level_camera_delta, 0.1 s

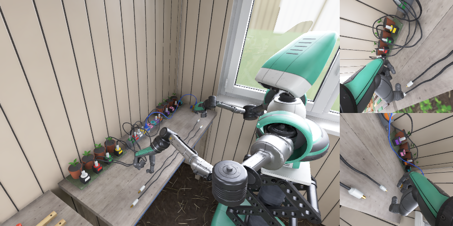R 249 678 1153, 30 86 41, -81 0 59, 18, tips 17 24 107, 17 70 108, 6 43 74, -10 40 66, -21 40 59. L -103 657 583, -14 85 -50, 88 -12 -45, 18, tips 17 -24 106, 17 -70 108, 6 -44 74, -10 -40 66, -22 -39 60. Base. Camera 734, 2 50 87, 100 -3 0

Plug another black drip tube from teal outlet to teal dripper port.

R498507490502491489501t500500500i501501500m500500499r500500500l500500500 L501522475489508496501t500500500i499499500m500500500r500500500l500500500
